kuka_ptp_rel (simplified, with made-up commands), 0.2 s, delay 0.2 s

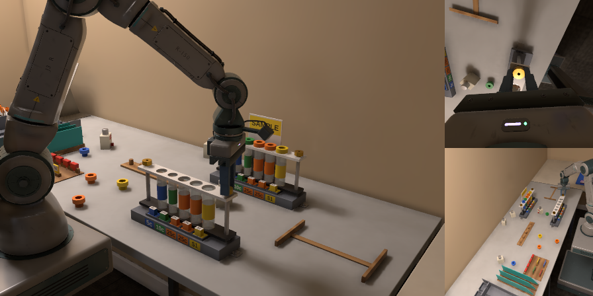R joints 31 16 -14 115 5 50 26, 374 -292 166, 0 0 -100, -96 -29 0, 23. Torso joints 541. Base. Camera -361 -819 582, 76 56 -33, 60 -80 2

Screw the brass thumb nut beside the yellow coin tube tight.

PTP_REL {A1 -3.02, A2 0.29, A3 -3.52, A4 -0.01, A5 1.34, A6 0.13, A7 17.58}
GRIP(13.3)
